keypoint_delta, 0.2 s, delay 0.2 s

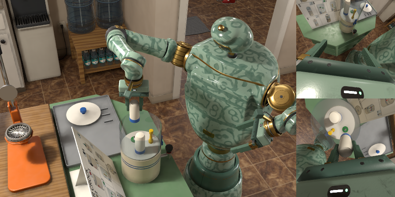R -38 941 1060, 1 100 0, -100 1 -1, 39. L 332 928 886, -71 67 25, 33 0 94, 110. Base. Camera 1266, 1 65 76, 100 -2 0

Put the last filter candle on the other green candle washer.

R500524500490499500510499500 L500500501 B500500500
